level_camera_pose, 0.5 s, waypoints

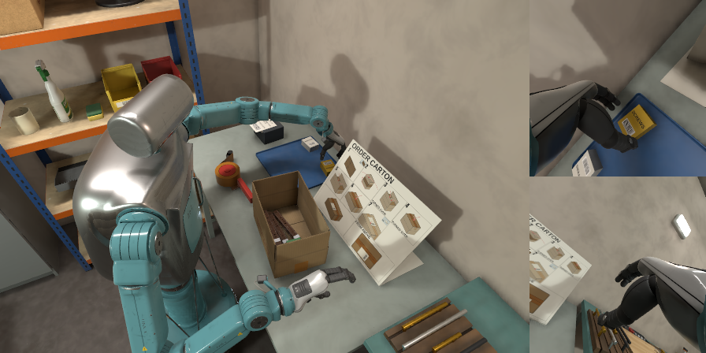R 169 785 409, 76 61 24, 59 -80 14, 70, tips 15 4 125, 21 89 125, 4 90 125. L 268 932 1080, -15 99 -4, -94 -16 -30, 70, tips 15 -5 125, 21 -89 125, 4 -90 125. Base. Camera 1795, -1 70 72, 100 2 0
R542696352576561524559420514070t500500500i500500500m500500500 L567733520485599496406484470070t500500500i500500500m500500500 B500500500

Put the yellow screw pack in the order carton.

R542696352576560524559420514071m500501501 L567748519485599495406485471070t500499500
